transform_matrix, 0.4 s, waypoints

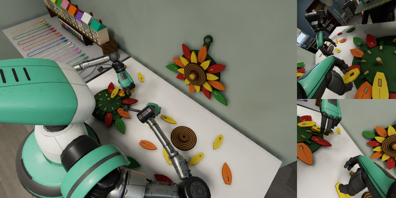R 425 -51 68, 0 1 -100, 88 48 1, 52, tips 15 13 125, 24 80 126, 6 80 126, -10 41 66, -21 39 59. L 447 174 69, 8 -4 -100, 30 95 -2, 31, tips 14 -22 124, 24 -67 125, 6 -68 125, -10 -43 56, -22 -42 51. Base. Camera 85 -392 855, 43 44 -79, 71 -70 0
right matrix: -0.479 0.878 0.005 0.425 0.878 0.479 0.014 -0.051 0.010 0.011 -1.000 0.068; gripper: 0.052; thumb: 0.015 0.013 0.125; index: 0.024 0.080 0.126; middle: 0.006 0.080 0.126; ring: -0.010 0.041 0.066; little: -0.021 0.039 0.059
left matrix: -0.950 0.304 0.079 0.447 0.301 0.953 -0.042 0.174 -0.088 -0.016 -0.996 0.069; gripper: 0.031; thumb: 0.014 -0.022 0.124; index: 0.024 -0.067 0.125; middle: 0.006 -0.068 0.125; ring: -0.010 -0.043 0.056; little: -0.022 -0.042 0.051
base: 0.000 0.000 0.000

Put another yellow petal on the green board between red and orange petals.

right matrix: -0.480 0.877 0.003 0.426 0.877 0.480 0.011 -0.051 0.008 0.007 -1.000 0.068; thumb: 0.015 0.014 0.125; little: -0.021 0.039 0.060
left matrix: -0.947 0.308 0.091 0.413 0.305 0.951 -0.052 0.194 -0.103 -0.022 -0.994 0.055; gripper: 0.016; thumb: 0.014 -0.035 0.121; index: 0.023 -0.063 0.124; middle: 0.006 -0.060 0.123; little: -0.021 -0.041 0.051
